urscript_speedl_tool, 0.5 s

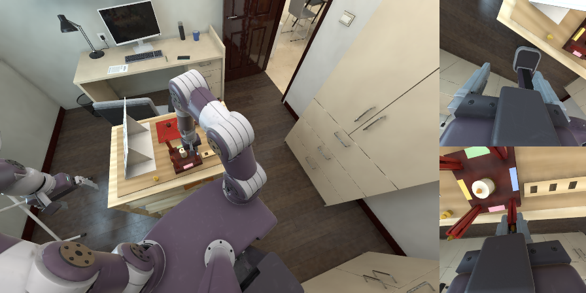R -148 743 401, 0 100 0, 91 1 41, 19. L -506 547 109, 0 100 0, 79 0 61, 94. Base. Head -38 60. Camera 912, 0 87 50, 100 0 0

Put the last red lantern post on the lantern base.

speedl(in_tool([0.000, 0.001, 0.001, 0.00, -0.01, 0.00]), a=5) # right
rq_move(146) # right
speedl(in_tool([0.000, 0.000, 0.000, 0.00, 0.00, 0.00]), a=5) # left
rq_move(0) # left
set_base([0.000, 0.000, 0.000])
set_head([0.00, 0.00])
